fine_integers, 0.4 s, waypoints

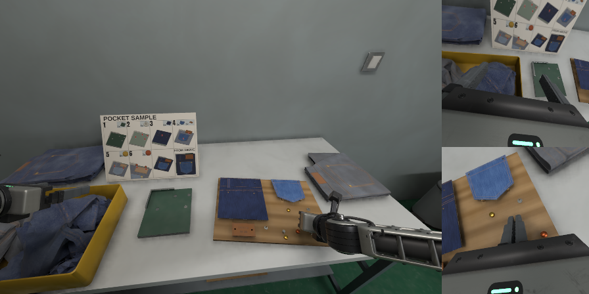R 398 -373 838, 62 -27 -73, -39 -92 0, 4. L 491 341 1026, 76 -20 -61, -26 -97 0, 110. Base. Camera 127 -16 1361, 81 -15 -57, -18 -98 0
39767,-37276,83839,27380,-5619,10737,356,49064,34113,102622,27005,-3540,13223,11000,0,0,0

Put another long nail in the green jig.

41895,-31377,86928,27903,-3892,11471,641,49051,34135,102627,27003,-3538,13226,11000,-1,-1,4
